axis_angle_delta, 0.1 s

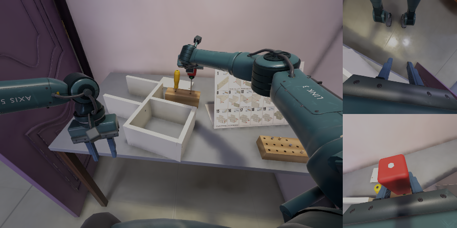R 753 -403 230, 66 -48 -57, -58 -82 2, 42. L 430 49 177, -19 3 -98, 15 99 0, 40. Base. Head -22 42. Camera 107 -31 580, 69 -28 -67, -37 -93 0

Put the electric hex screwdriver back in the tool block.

right position: 0.0 -0.1 -0.3; rotation: -0.53 -0.84 -0.11 0.1; gripper: 3.2
left position: 0.0 0.0 0.0; rotation: 0.21 -0.37 0.90 0.1
base: 0.0 0.0 0.0
